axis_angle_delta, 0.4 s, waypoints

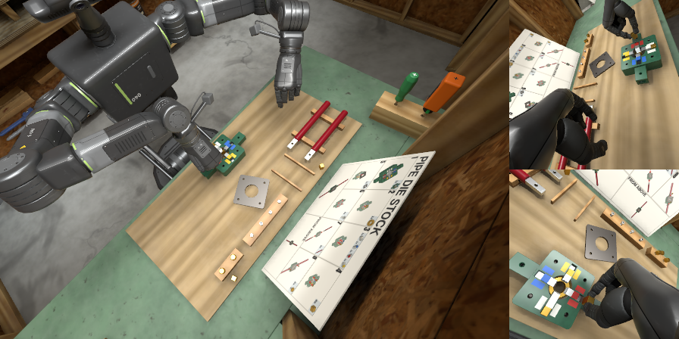R 447 -41 83, -32 1 -95, 95 -3 -32, 2, tips 15 33 124, 16 55 126, 6 45 63, -10 42 56, -22 42 51. L 505 250 129, 0 0 -100, -50 86 0, 21, tips 15 -22 124, 15 -73 126, 6 -43 74, -10 -40 66, -22 -39 59. Base. Camera 819 -164 742, -33 25 -91, 76 64 -10

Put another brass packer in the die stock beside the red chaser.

right position: -0.1 0.6 -0.6; rotation: 0.48 0.33 0.81 0.9; gripper: 0.1; thumb: 0.1 1.2 -0.3; index: 0.2 -1.2 -0.4; middle: 0.0 0.0 0.0; ring: 0.0 0.0 0.1; little: 0.0 0.0 0.0
left position: 0.0 0.0 0.0; rotation: 0.99 -0.04 -0.10 0.1; gripper: 2.1; thumb: 0.0 -0.1 0.0; index: -0.1 0.0 0.0; middle: 0.0 -0.1 0.0; ring: 0.0 0.0 0.0; little: 0.0 0.0 0.0
base: 0.0 0.0 0.0
